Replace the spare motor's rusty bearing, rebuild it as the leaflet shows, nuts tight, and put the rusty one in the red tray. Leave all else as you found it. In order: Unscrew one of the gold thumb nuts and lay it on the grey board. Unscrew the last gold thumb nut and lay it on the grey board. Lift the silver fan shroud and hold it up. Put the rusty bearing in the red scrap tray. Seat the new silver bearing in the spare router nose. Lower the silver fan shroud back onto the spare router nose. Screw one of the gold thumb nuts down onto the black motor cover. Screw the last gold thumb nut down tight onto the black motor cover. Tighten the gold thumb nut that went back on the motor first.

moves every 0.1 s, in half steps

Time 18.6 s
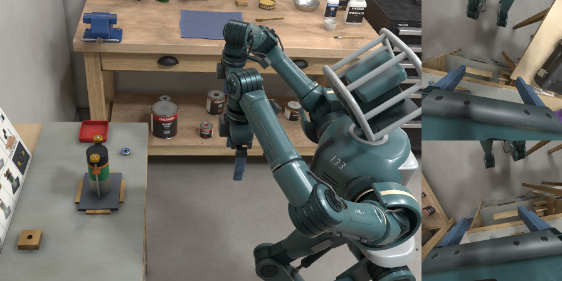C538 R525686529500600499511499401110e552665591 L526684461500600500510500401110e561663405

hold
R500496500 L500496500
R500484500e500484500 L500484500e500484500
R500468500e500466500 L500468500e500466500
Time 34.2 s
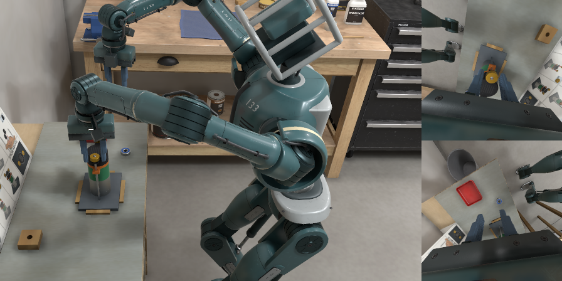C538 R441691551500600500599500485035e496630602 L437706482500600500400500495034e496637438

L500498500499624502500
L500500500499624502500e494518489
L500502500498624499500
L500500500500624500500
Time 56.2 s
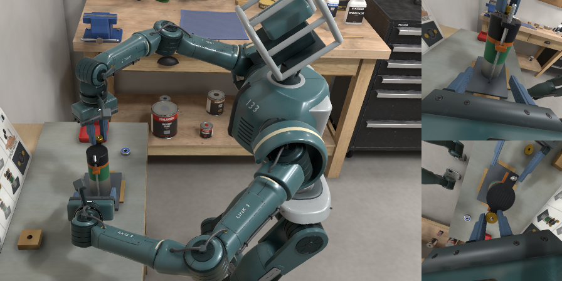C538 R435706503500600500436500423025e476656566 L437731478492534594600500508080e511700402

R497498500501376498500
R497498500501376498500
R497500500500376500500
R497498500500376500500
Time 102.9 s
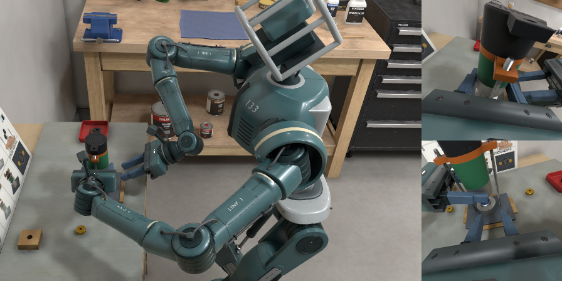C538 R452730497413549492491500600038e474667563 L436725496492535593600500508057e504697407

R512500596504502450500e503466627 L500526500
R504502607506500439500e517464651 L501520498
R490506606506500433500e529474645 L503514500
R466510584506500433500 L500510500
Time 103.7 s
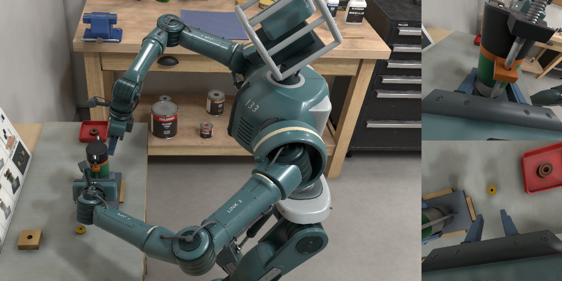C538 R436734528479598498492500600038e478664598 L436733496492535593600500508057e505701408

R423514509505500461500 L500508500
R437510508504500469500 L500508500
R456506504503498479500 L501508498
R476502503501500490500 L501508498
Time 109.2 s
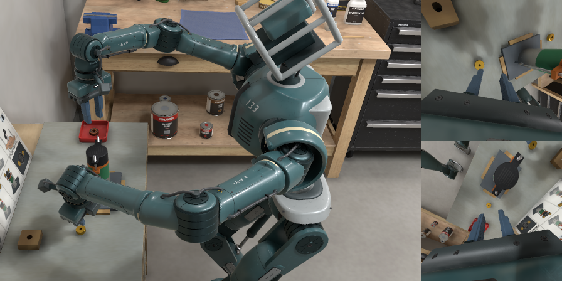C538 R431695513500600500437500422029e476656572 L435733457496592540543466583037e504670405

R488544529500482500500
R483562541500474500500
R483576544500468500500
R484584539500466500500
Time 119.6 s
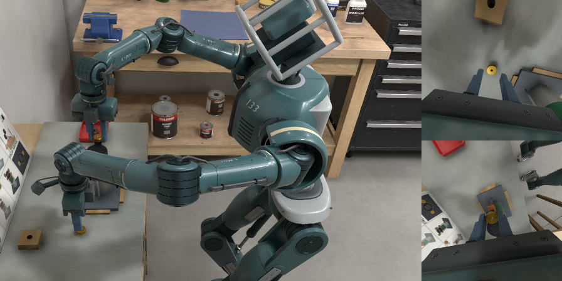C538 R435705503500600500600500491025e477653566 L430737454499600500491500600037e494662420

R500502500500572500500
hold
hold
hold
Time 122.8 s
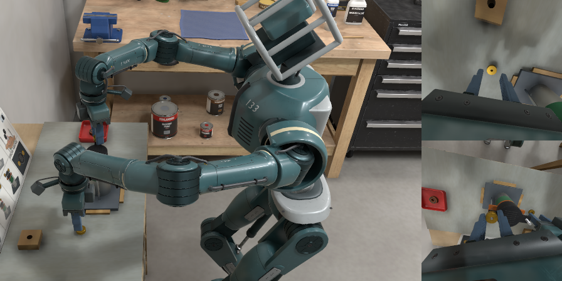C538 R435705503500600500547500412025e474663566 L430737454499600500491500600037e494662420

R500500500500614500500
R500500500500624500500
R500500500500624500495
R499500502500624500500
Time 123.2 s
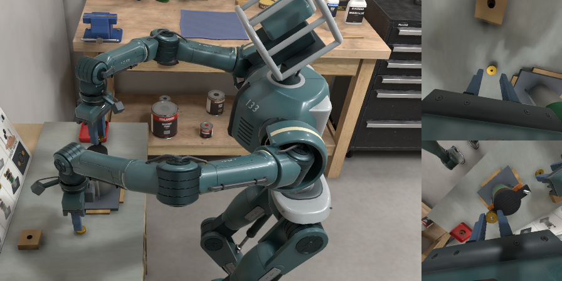C538 R435705503500600500455500410025e474662566 L430737454499600500491500600037e494662420

R499500502500624500500
R499500502501624498500
R500500500503624500500
R500500500502624501500
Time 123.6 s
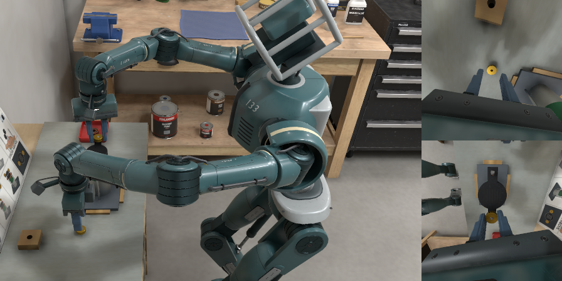C538 R435705503500600500402500478025e475661566 L430737454499600500491500600037e494662420

R500500500502624501500
R500500500500624500500
R500500500500624500500
R499500502502624501500
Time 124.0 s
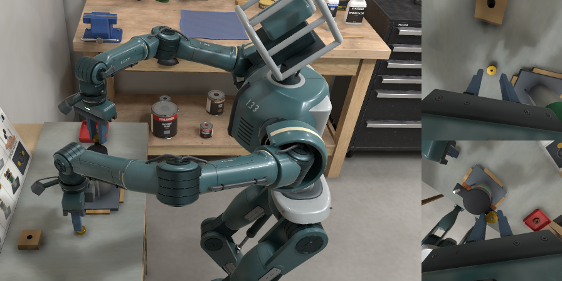C538 R435705503500600500421500562025e475660566 L430737454499600500491500600037e494662420

R499500502502624501500
R500500500502624501500
R500500500502624501500e506486502
R500500500502624501500
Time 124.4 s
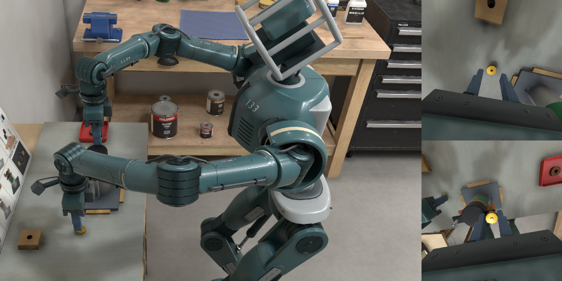C538 R435705503500600500498500600025e475658566 L430737454499600500491500600037e494662420

R500500500502624501500
R500500500500624500500
R500500500500624500500
R500500500501624498500
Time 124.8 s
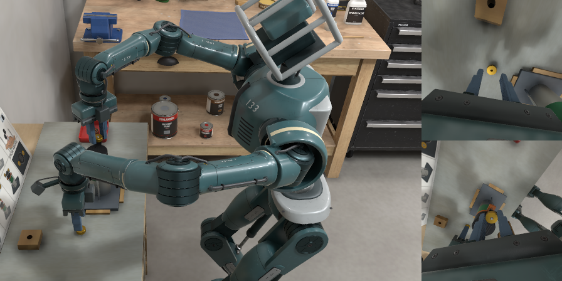C538 R435705503500600500576500565025e476656566 L430737454499600500491500600037e494662420

R500500500501624498500
R502500501502624501500
R502502501502622501500
R500502500500616500500
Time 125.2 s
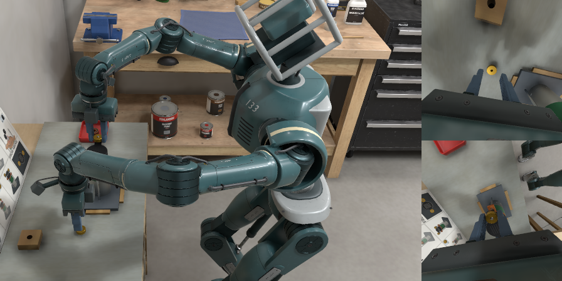C538 R435706503500600500599500483025e477653566 L430737454499600500491500600037e494662420

R500500500500574500500
R500500500500530500500
hold
hold
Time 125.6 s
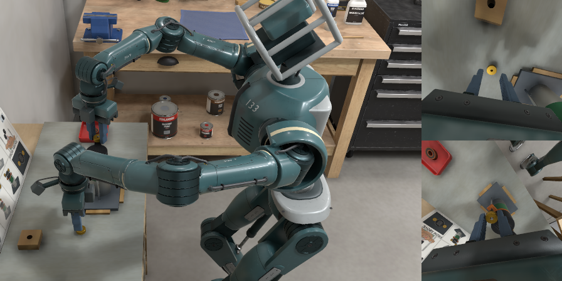C538 R435706503500600500592500461025e477653566 L430737454499600500491500600037e494662420

R500500500500450500515
R500500500500402500509
R499500502500378500500
R499500502500376500500
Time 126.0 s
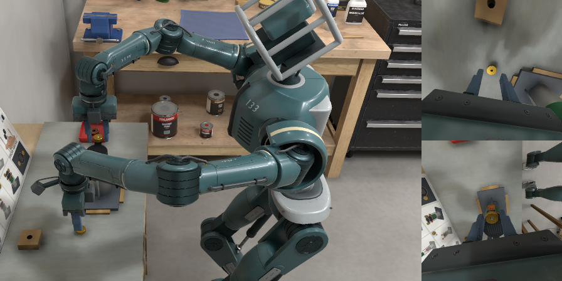C538 R435706503500600500599500515034e477654566 L430737454499600500491500600037e494662420

R500500500500376500500
R500502500500376500500
R500500500500376500500
R500500500501376498500
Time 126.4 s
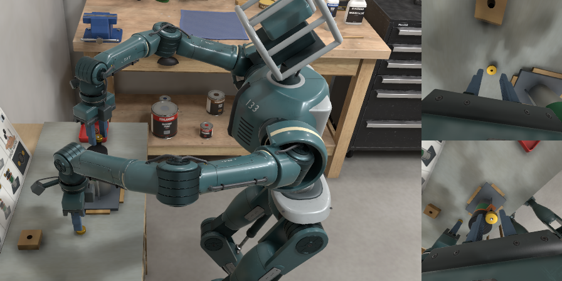C538 R435706503500600500541500591034e476657566 L430737454499600500491500600037e494662420

R500500500500376500500
R501500498498376499500
R500500500498376499500e500500500
R500500500500376500500
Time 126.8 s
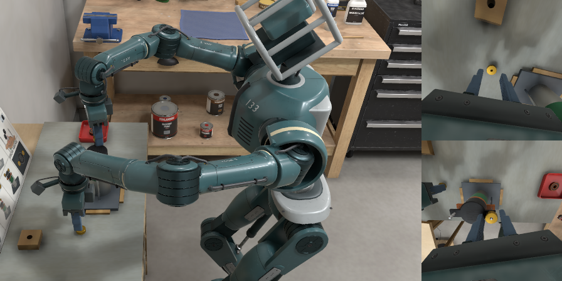C538 R435706503500600500455500589034e475658566 L430737454499600500491500600037e494662420

R500500500500376500500
R500500500500376500500
R500500500498376499500
R500500500498376499500
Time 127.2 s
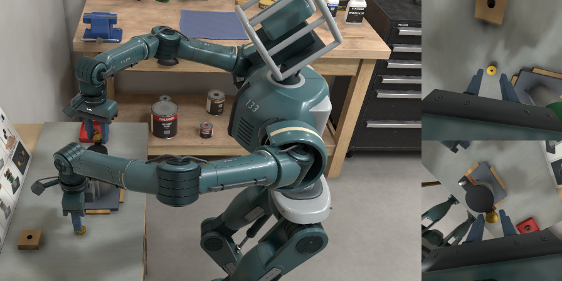C538 R435706503500600500402500522034e475660566 L430737454499600500491500600037e494662420

R500500500500378500500
R500500500500376500500
R500500500500376500500
R500500500498376499500
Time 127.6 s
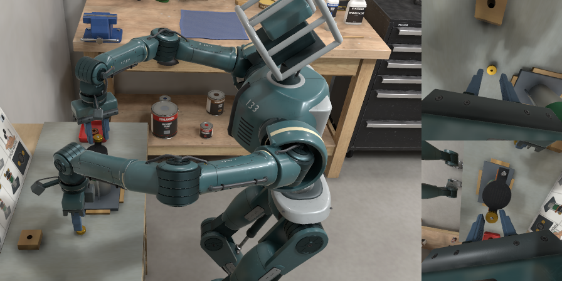C538 R435706503500600500421500438034e475661566 L430737454499600500491500600037e494662420

R500500500498376499500
R500500500500376500500
R500500500500376500500
R500500500500376500500
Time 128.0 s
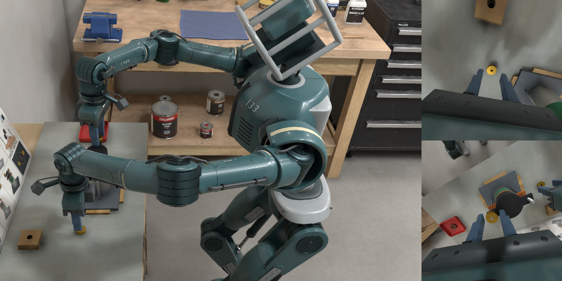C538 R435706503500600500487500401034e474663566 L430737454499600500491500600037e494662420

R500500500500376500500
R500500500500394500487
R500500500500476500500
R500500500500564500500
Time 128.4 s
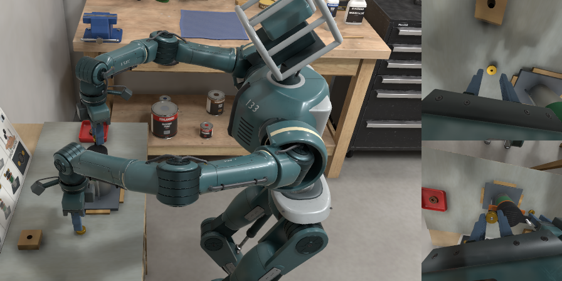C538 R435706503500600500547500412025e474663566 L430737454499600500491500600037e494662420

R500500500500614500500
R499500502500624500500
R499500502500624500495
R499500502500624500500
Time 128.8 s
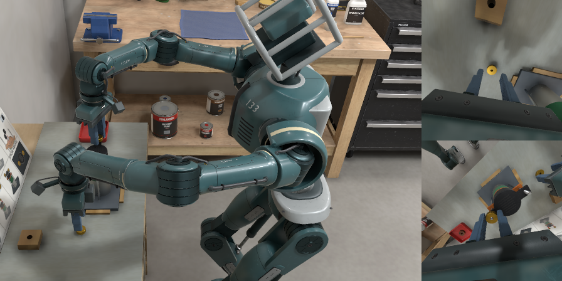C538 R435706503500600500466500406025e474663566 L430737454499600500491500600037e494662420

R499500502500624500500
R499500502500624500500
R499500502501624498500e504488501
R499500502501624498500
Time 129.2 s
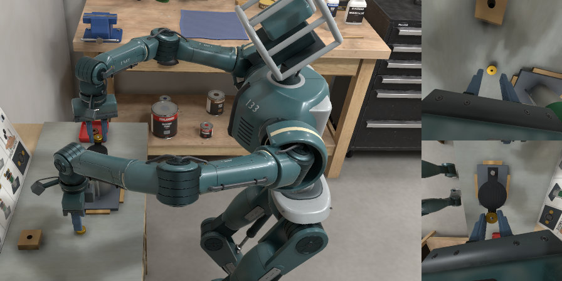C538 R435706503500600499406500467025e475661566 L430737454499600500491500600037e494662420

R499500502503624500500
R500500503503624500500
R500500503502624501500
R500500503502624501500
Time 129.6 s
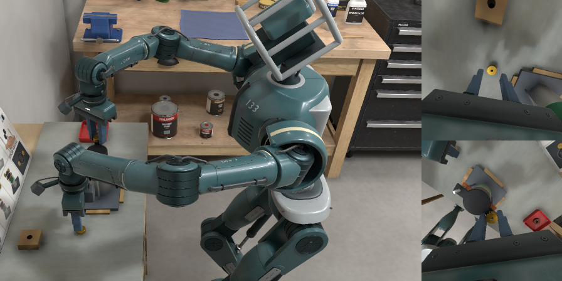C538 R435706503500600499421500561024e475660566 L430737454499600500491500600037e494662420

R500500503502624501500
R502500501502624501500
R502500501503624500500
R502500501503624500500
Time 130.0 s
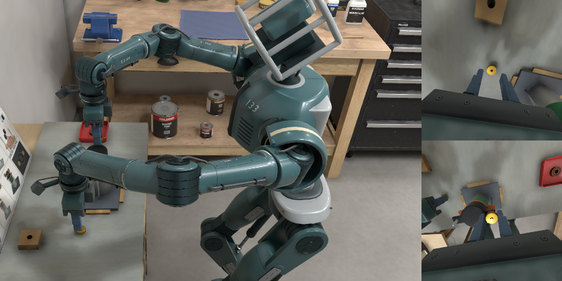C538 R435706503500600499498501600025e475658566 L430737454499600500491500600037e494662420

R502502501503624500500
R502502501502624501500
R502502501501624498500
R502502501501624498500
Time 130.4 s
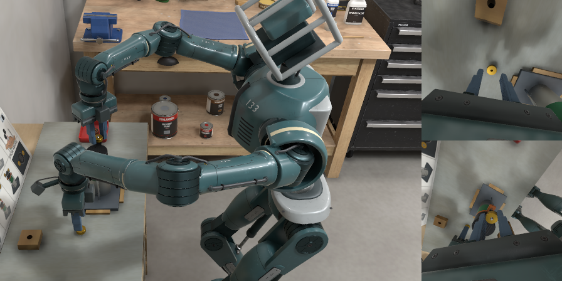C538 R435706503500600500576500565024e476656566 L430737454499600500491500600037e494662420

R500502500501624498500
R500502500501624498500
R500502500500624500500
R500502500502616501500e507482495
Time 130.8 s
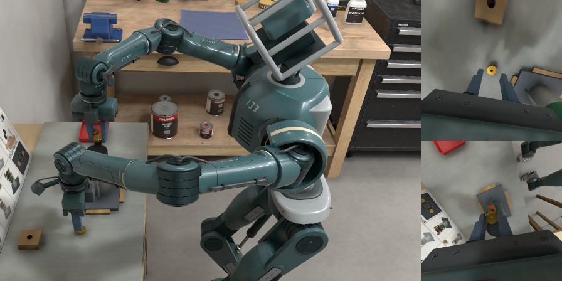C538 R435706503500600499598500482024e477654566 L430737454499600500491500600037e494662420

R500502500501574498500
R500502500500530500500
hold
hold
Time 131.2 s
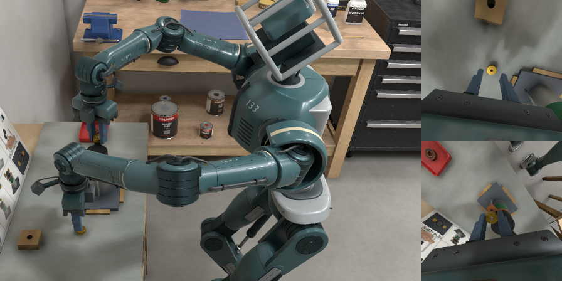C538 R435706503500600500592500460024e477652566 L430737454499600500491500600037e494662420

R500500500500450500515 L500514500
R500500500500400500509 L500528500
R500500500500376500500 L500536500
R500500500500376500500 L499532502
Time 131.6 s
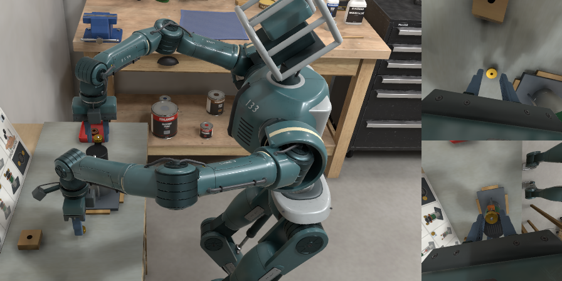C538 R435706503500600500597500526033e477654566 L430742454500600500491500600037e493665420

R500500500500376500500 L500528500
R499500502498376499500 L500524500500500500483
R499500502498376499500 L500516500
R500500500500376500500
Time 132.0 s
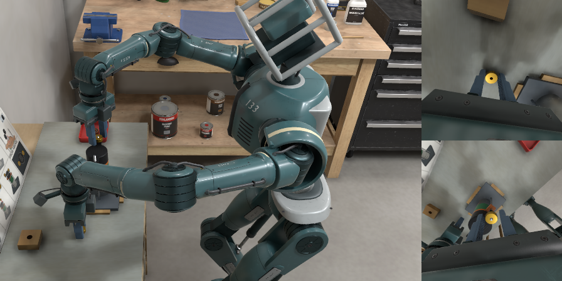C538 R435706503501600500551500586033e476657566 L430746454500600500491500600029e493667420

R501500498499376502500
R501500498500376500500 L500498500
R499500502500376500500 L500486500
R498500499500376500500 L500470500500500500495
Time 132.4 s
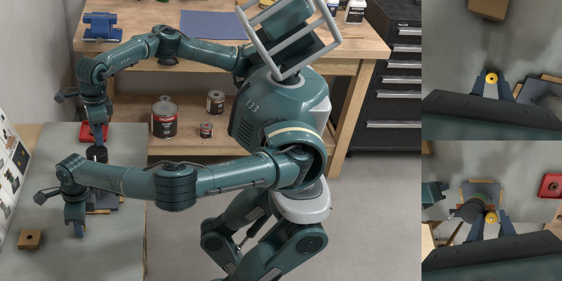C538 R435706503500600500455500589033e475659566 L430745454500600500491500600025e493667420

R500500500498376499500 L501454498
R500500500498376499500 L500446500
R500500500500376500500 L500444500
R500500500500376500500 L500446500
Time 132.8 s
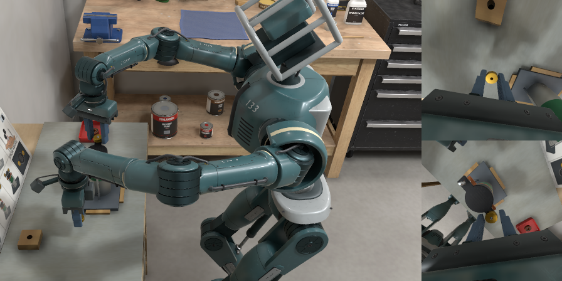C538 R435706503500600500405500533033e475661566 L430735454499600500491500600025e494662419

R501500498500376500500 L500454500
R500500500498376499500 L502464501
R500500500498376499500 L500480500
R499500502500378500500
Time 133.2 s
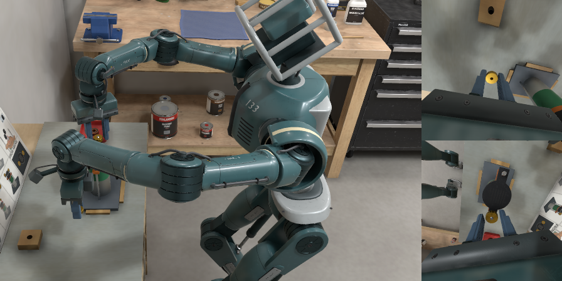C538 R435706503500600500421500438033e474662566 L430728454500600500491500600025e495659419

R500500500500378500500
R500500500500376500500
R500500500500376500500
R500500500500376500500
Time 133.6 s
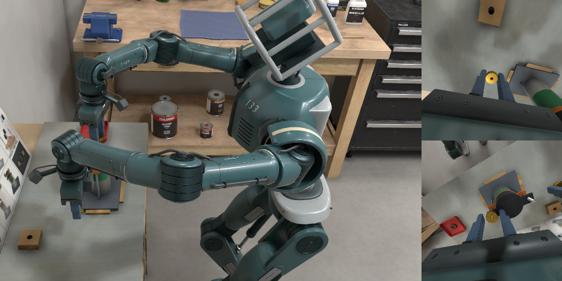C538 R435706503500600500498500400033e474663566 L430728454500600500491500600025e495659419

R501500498498376499500
R500500500498392499487
R500500500500474500500e500492497
R500500500502564501500
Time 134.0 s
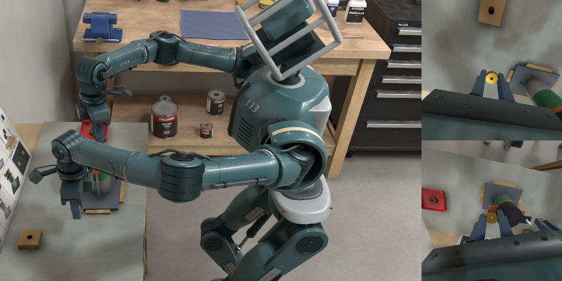C538 R435706503500600500540500409025e474664566 L430728454500600500491500600025e495659419

R499500502502614501500
R499500502500624500500
R499500502500624500495
R499500502500624500500
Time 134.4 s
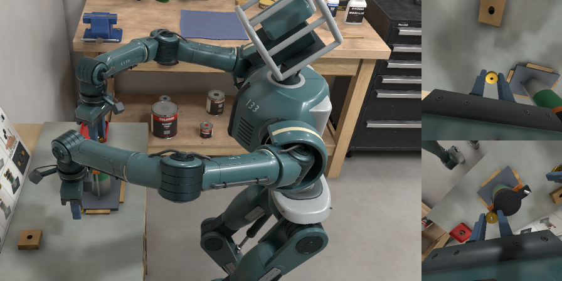C538 R435706503500600499456500410025e474662566 L430728454500600500491500600025e495659419

R499500502500624500500
R499500502503624500500
R499500502503624500500
R499500502502624501500
